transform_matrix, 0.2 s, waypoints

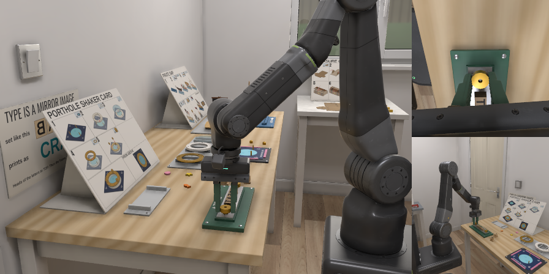R 403 126 43, 0 0 -100, 99 17 0, 25. Base. Camera 179 961 452, 30 -92 -26, -95 -31 -1
matrix: -0.169 0.986 0.000 0.403 0.986 0.169 0.000 0.126 0.000 0.000 -1.000 0.043; gripper: 0.025
base: 0.000 0.000 0.000

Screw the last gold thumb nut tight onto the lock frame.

matrix: 0.314 0.949 0.000 0.403 0.949 -0.314 0.000 0.128 0.000 0.000 -1.000 0.042; gripper: 0.019
